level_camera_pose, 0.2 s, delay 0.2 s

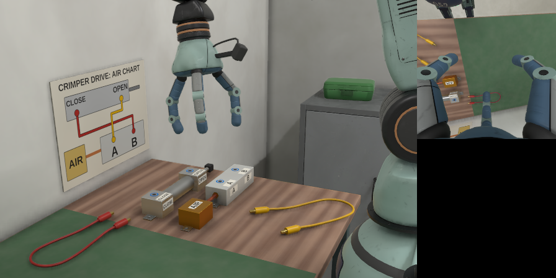R -12 236 826, 10 97 -24, -89 -2 -46, 105, tips 0 -64 147, 51 30 147, -51 30 147. Base. Camera 557, -1 31 95, 100 2 0
R497559457510597476411498454105t500500500i500500500m500500500 B500500500

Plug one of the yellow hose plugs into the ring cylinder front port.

R498570465506591460400505496075t500513500i484490500m516490500
